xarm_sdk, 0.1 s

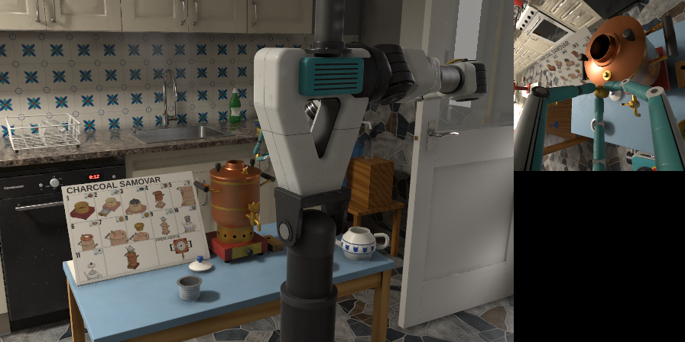R 518 -211 354, 55 52 -66, -47 -46 -75, 15, tips 0 -13 199, 13 7 199, -12 7 199. Base. Camera -770 621 698, 82 -52 -25, -54 -84 1
arm.set_servo_cartesian([517.7, -210.9, 354.0, -131.1, -0.3, -46.4])
arm.set_gripper_position(73)
arm.move_thumb(0.0, -12.8, 198.9)
arm.move_index(13.4, 6.6, 199.4)
arm.move_middle(-12.3, 6.8, 199.0)
base.move(0.0, 0.0, 0.0)

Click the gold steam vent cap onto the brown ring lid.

arm.set_servo_cartesian([552.7, -193.7, 349.2, -131.8, 0.4, -46.3])
arm.set_gripper_position(0)
arm.move_thumb(0.0, -6.6, 197.2)
arm.move_index(3.4, 1.6, 195.7)
arm.move_middle(-2.9, 2.2, 195.8)
base.move(0.1, -0.2, 0.0)
